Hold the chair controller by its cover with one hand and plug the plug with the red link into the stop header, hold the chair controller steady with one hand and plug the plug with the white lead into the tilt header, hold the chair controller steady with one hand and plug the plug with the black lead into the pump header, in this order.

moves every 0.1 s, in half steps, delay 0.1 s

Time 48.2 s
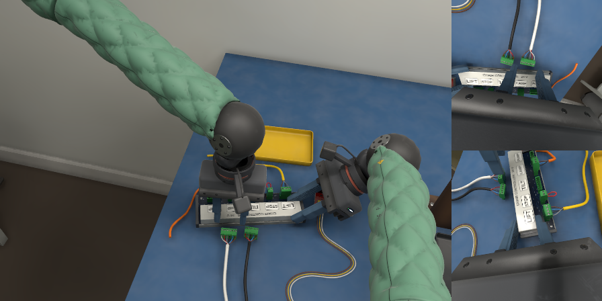C549 R537678365428570496494500600034e533608251 L506671355498599489400499510036e403577421

L497518487
L497520487499500498500
L497520489
L496520493498500499500
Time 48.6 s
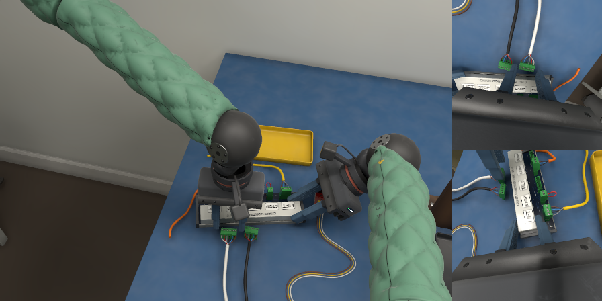C549 R537678365428570496494500600034e533608251 L506675353499599488400500510036e404579421

L498518493
L499514496e515534506
L499508496e512540509
L499504498e508532508
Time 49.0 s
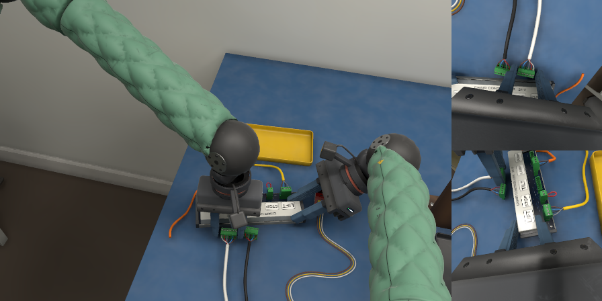C549 R537678365428570496494500600034e533609251 L505679352499599487400500510036e405582422

Le510518503
hold
hold
L501498498500500500463
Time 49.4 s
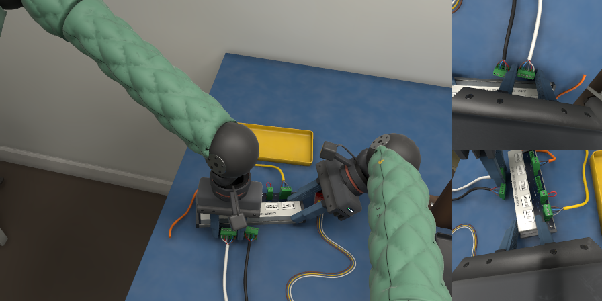C549 R537678365428570496494500600034e533609251 L505680352499599487400500510036e404586423

hold
L499496498
hold
L499492498
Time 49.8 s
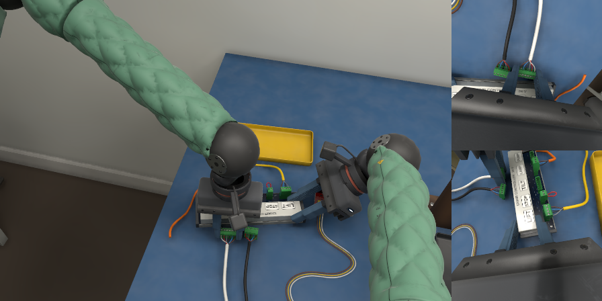C549 R537678365428570496494500600034e533609251 L505680352499599487400500510030e404586423

L499486498
L499474498
L498462499502504501500
L500450500502510499500
